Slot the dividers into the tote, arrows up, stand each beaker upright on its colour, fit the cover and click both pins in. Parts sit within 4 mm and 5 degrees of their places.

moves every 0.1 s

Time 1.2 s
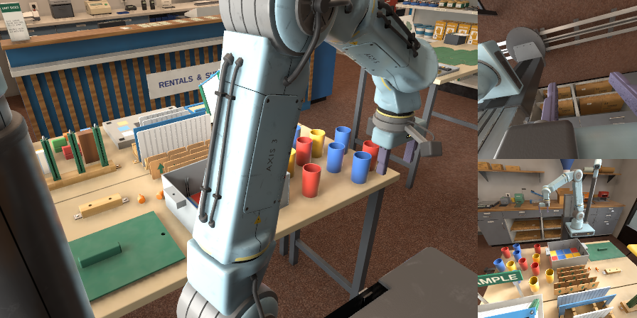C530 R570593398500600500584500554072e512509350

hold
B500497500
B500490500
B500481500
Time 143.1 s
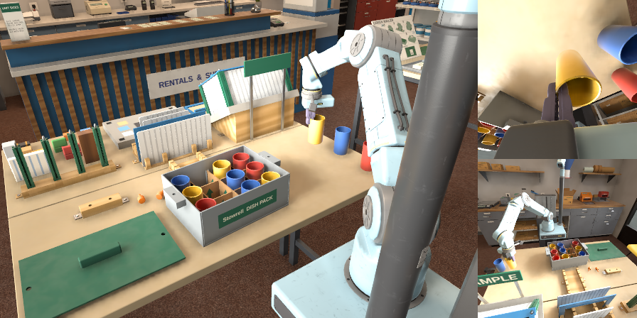C530 R561629541500600500599500510003e582549468

R466469471
R464473468
R463477468e487476478
R462479467e487478479
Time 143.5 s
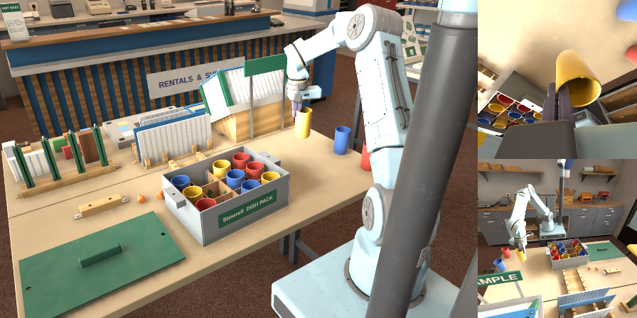C530 R545617527500600500599500510003e576536457

R461486466e485481480
R459493465e484484482
R458497463e483487483
R460499464
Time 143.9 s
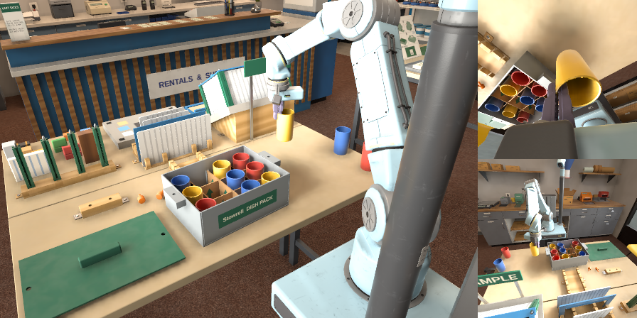C530 R530613514500600500599500510003e569529449

R459501465
R459501465
R459500464
R459500464
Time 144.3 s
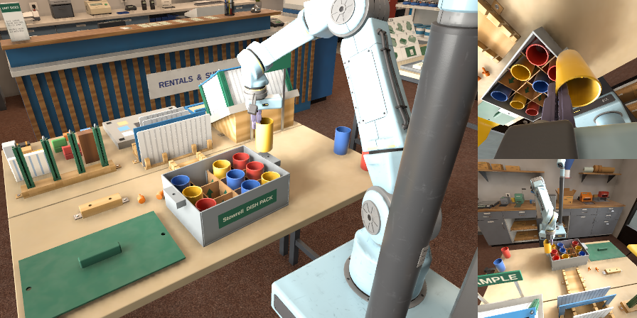C530 R510613495500600500599500510003e560525443

R458501464
R458501464
R459500464e480500492
R459500465e480502493
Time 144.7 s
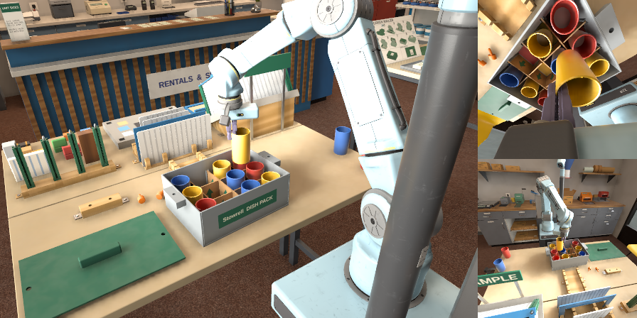C530 R491613479500600500599500510003e551525438

R460501465500500500500e478503493
R462501467
R471500475
R482500484
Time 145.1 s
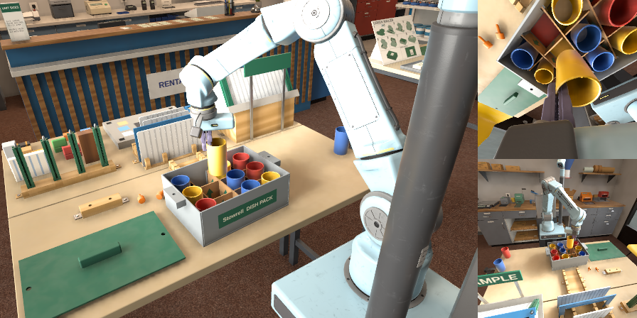C530 R476614465500600500599500510003e542526435

R491500492
hold
hold
hold
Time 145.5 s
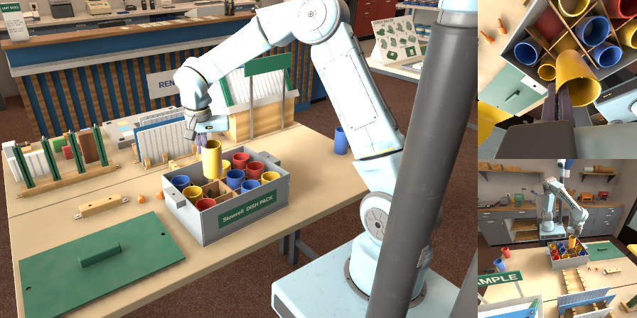C530 R473614463500600500599500510003e541526434

R501506501
R501514501
R501524501
R501531501500500499500
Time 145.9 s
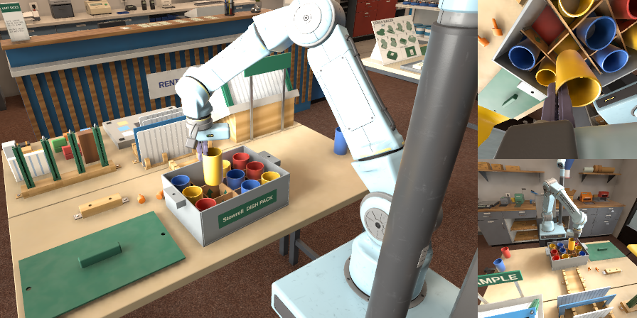C530 R474620463500600500599500510003e539528436

R501536501
R500537501
R500534500
R500532500e491515513
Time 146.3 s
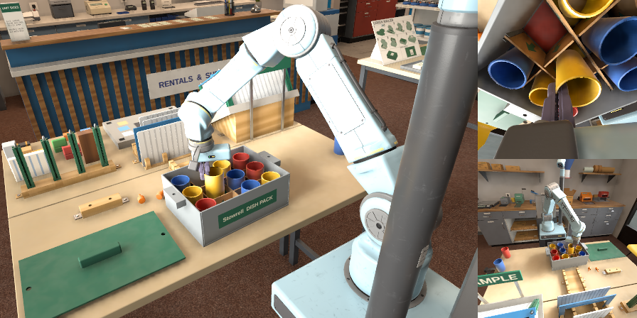C530 R474636463501600500599499510003e534534441

R500524500
R501516500
R500510499
R500507500
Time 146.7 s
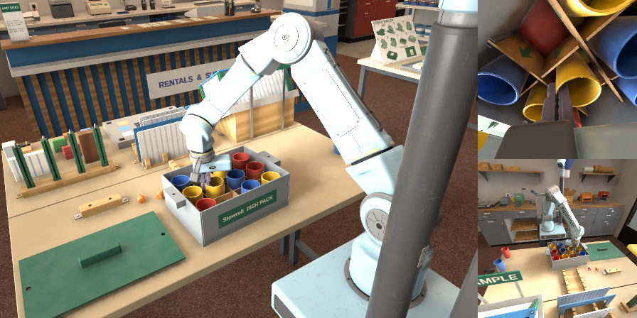C530 R474645463501600500599500510003e531538444

hold
hold
R500501500500500500510
R500501500500500500508
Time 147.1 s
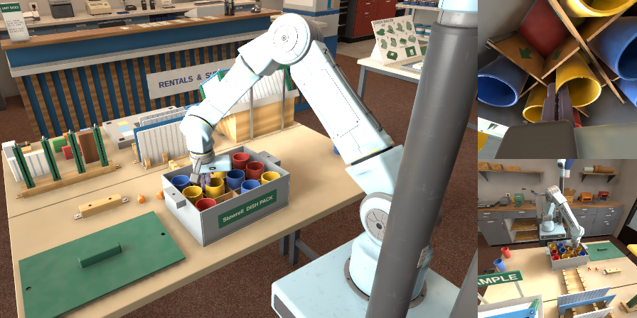C530 R474645463500600500599500510006e531539445

hold
hold
hold
hold
R500491500
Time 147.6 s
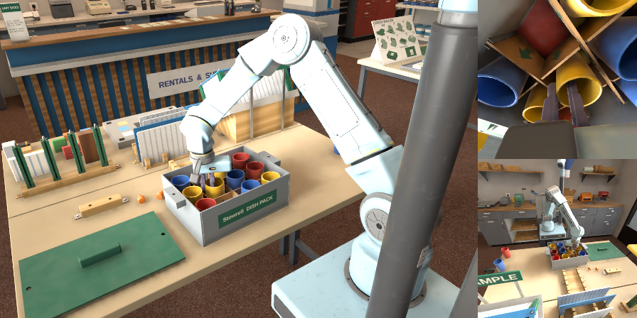C530 R474645463501600499599500510014e531539445

R501481500
R506471502
R515467506
R531477513
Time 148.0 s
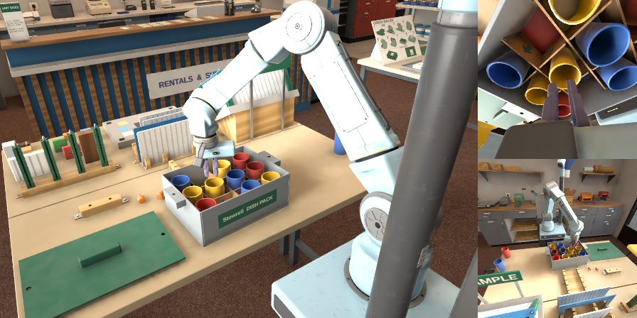C530 R479633465500600500599500510014e537533441

R545492519
R550500522
R552500521500500500503e534492505
R551500520500500500503
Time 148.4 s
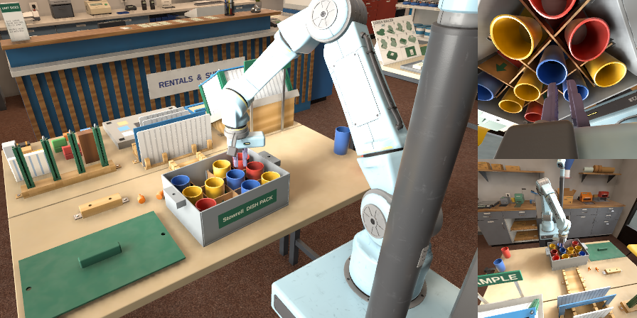C530 R498632474500600500599500510014e551528442

R551500521
R551500521
R550500521
R551500521
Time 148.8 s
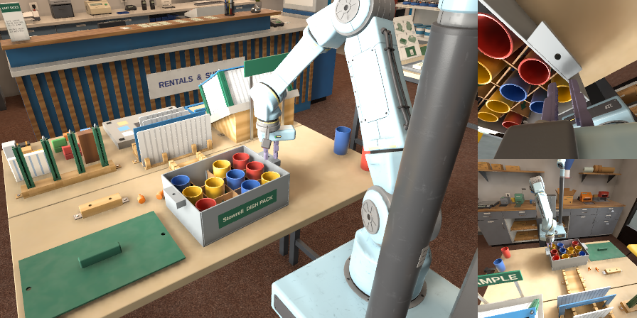C530 R523632485500600500599500510017e564525443

R551500521
R551500521e531501504
R551500521
R551500521
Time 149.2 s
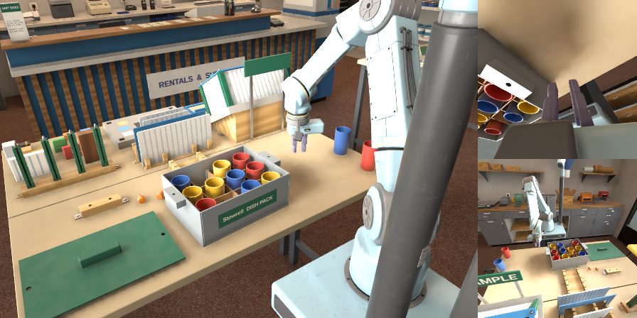C530 R545632494500600500599500510017e577525444

R550500521
R551500521500500500500
R550500521500500500503
R550500521
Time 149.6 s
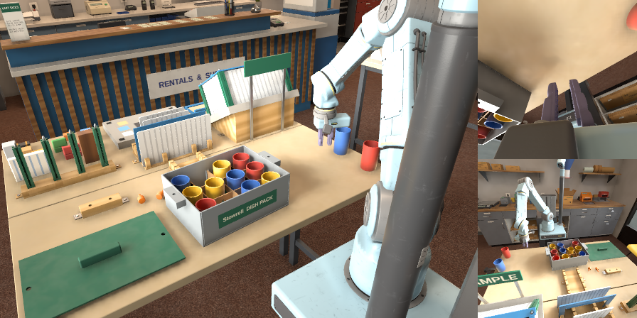C530 R567632504500600500599500511020e588527446

R551501521500500500500e528510505
R551502521e529512506
R550504521e527513508
R548508520
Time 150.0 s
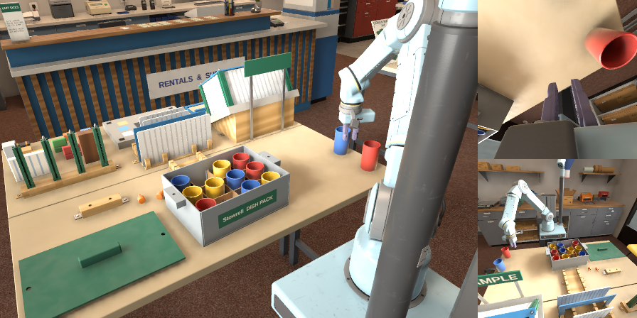C530 R587633513500600500599500511020e600532449

R545512519
R534511514
R521507509
R510504504
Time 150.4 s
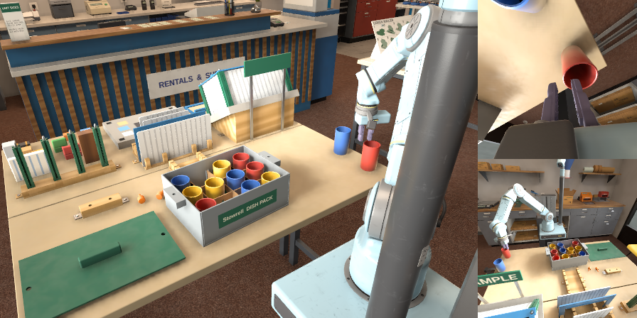C530 R603637520500600500599500511020e608538453

hold
R500500500
hold
R500500500
R501502498
R502504496
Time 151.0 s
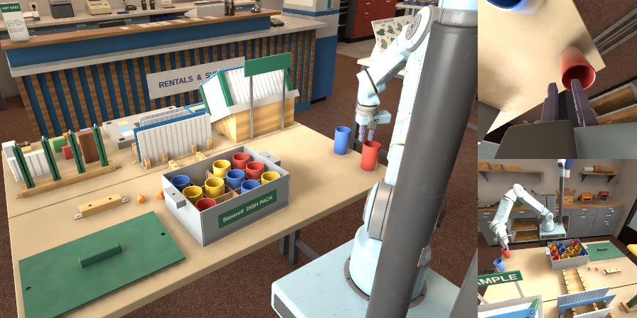C530 R603638519500600500599500511020e608539453

R502506496
R501509498
R501512500
R501514501
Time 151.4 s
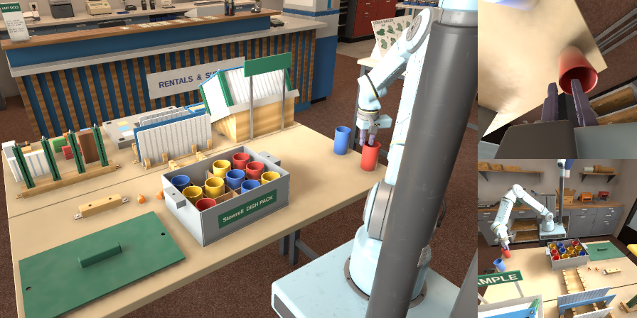C530 R604641518500600500599500511020e609540454

R501513500
R502510500
R502506500
hold
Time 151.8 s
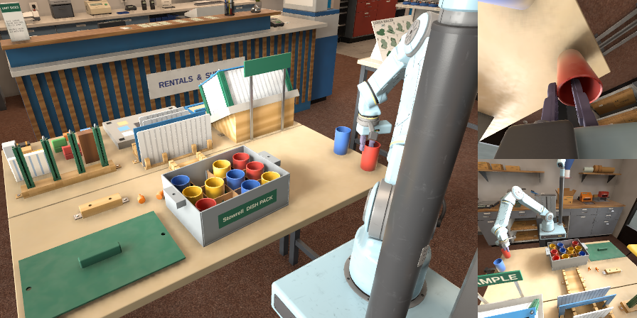C530 R605646518500600500599500510020e610542456

hold
R500500500500500500480
hold
hold
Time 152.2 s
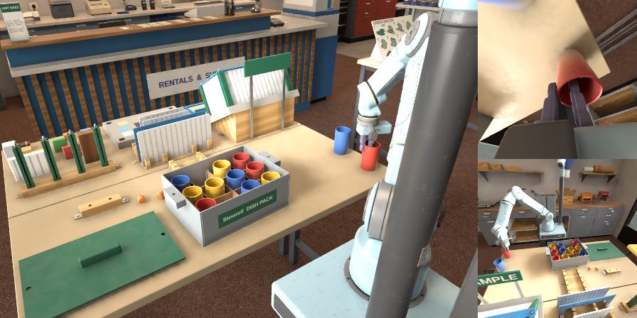C530 R605646518500600500599500510017e610542456

hold
hold
hold
hold
hold
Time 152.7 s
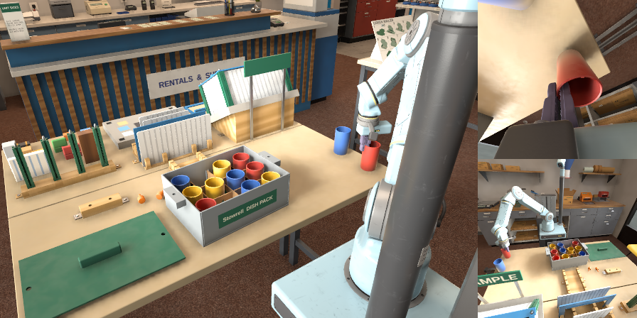C530 R605646519500600500599500511005e609542456

R499492500
R499483500
R500470500
R497460499e496483483
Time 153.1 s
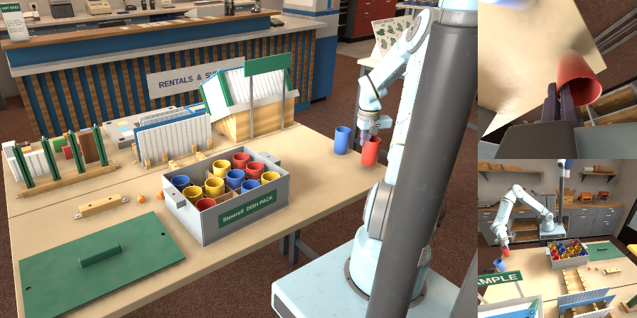C530 R604639519500600500599500510005e608539453

R484458496
R471463492
R460470490
R457475488
